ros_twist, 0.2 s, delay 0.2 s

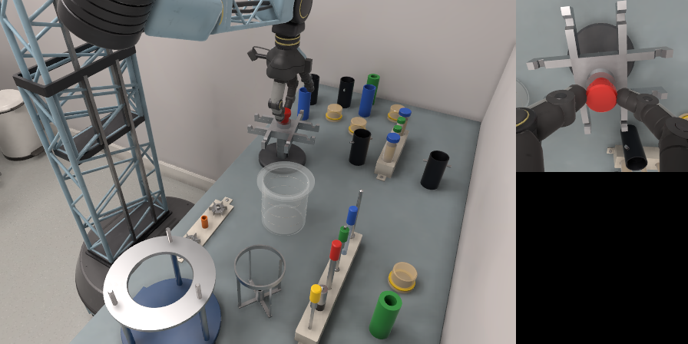R 497 160 175, 0 1 -100, -9 100 1, 30, tips 0 -28 175, 30 119 161, 0 25 178, -30 120 161. Base. Camera 917 -676 746, -39 65 -65, 86 51 0

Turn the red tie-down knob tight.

twist: {linear: {x: 0.000, y: 0.000, z: 0.000}, angular: {x: 0.00, y: 0.00, z: 0.00}}
gripper: {position: 0.037}
thumb: {thumb_x: 0.000, thumb_y: -0.006, thumb_z: -0.003}
index: {index_x: 0.000, index_y: 0.000, index_z: 0.000}
middle: {middle_x: 0.000, middle_y: 0.011, middle_z: 0.000}
ring: {ring_x: 0.000, ring_y: 0.000, ring_z: 0.000}
cmd_vel: {linear: {x: 0.000, y: 0.000}, angular: {z: 0.00}}
